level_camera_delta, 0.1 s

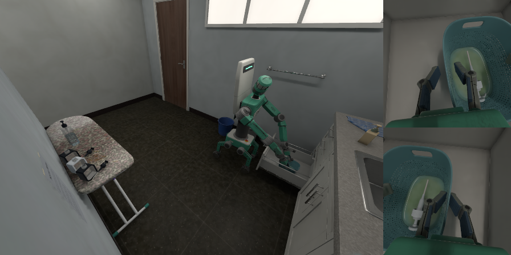R 1168 1296 1068, 59 75 -30, -62 19 -76, 6. L 1264 1297 1188, 40 75 -52, -63 -19 -75, 33. Base. Camera 1560, 1 57 82, 100 -2 0

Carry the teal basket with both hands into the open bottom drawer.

R500501501500500500529 L500499499500500500502 B500500500
